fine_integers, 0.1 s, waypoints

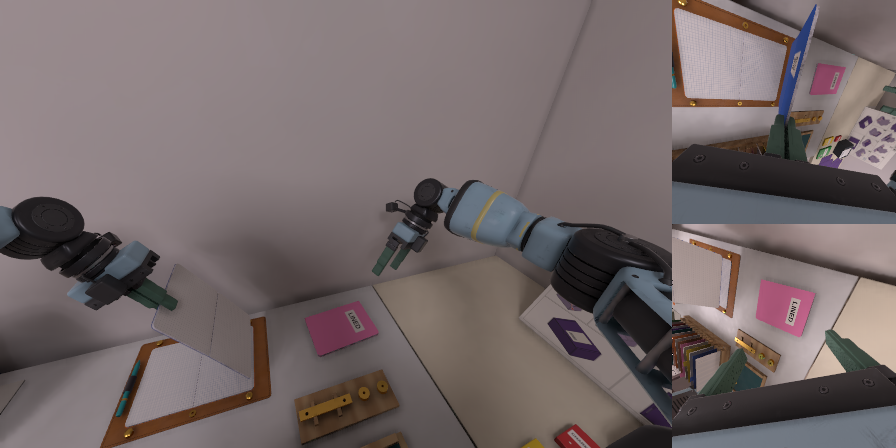R 608 -307 189, -2 50 -87, 51 -74 -44, 110. L 577 169 243, -1 -50 -87, -1 -87 50, 2. Base. Camera 170 -29 596, 83 -27 -49, -31 -95 0
60819,-30719,18861,-25274,-7087,-1565,11000,57669,16922,24267,26207,-188,-110,247,0,0,0

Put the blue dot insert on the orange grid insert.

60852,-30660,18800,-25229,-7050,-1515,11000,57499,22963,13357,26131,-275,-123,0,-32,-7,-3
